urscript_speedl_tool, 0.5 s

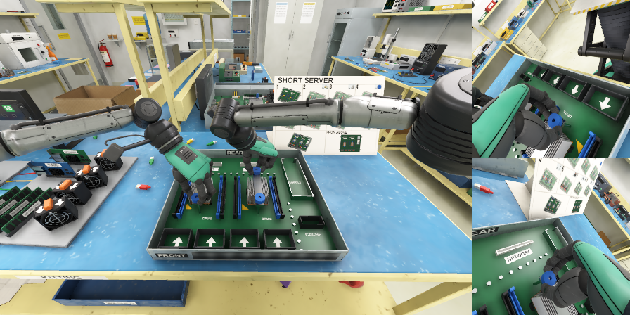R 59 352 397, -1 100 0, 85 0 52, 18, tips 15 30 124, 24 61 125, 7 64 125, -10 43 56, -22 42 51. L -100 352 294, 2 100 2, -89 1 46, 17, tips 17 -30 124, 24 -63 125, 6 -62 124, -10 -43 56, -22 -42 51. Base. Camera 433, 0 61 79, 100 0 0

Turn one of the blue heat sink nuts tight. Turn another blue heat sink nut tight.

speedl(in_tool([-0.001, 0.000, -0.001, 0.00, 0.01, -0.28]), a=5) # right
rq_move(247) # right
set_thumb([-0.001, -0.022, 0.008]) # right
set_index([0.003, 0.009, 0.002]) # right
set_middle([0.001, 0.009, 0.002]) # right
set_ring([0.000, 0.000, 0.000]) # right
set_little([0.000, 0.000, 0.000]) # right
speedl(in_tool([0.001, -0.002, -0.002, 0.01, 0.00, -0.28]), a=5) # left
rq_move(246) # left
set_thumb([-0.001, 0.023, 0.010]) # left
set_index([0.004, -0.013, 0.004]) # left
set_middle([0.000, -0.009, 0.004]) # left
set_ring([0.000, 0.000, 0.000]) # left
set_little([0.000, 0.000, 0.000]) # left
set_base([0.000, 0.000, 0.000])
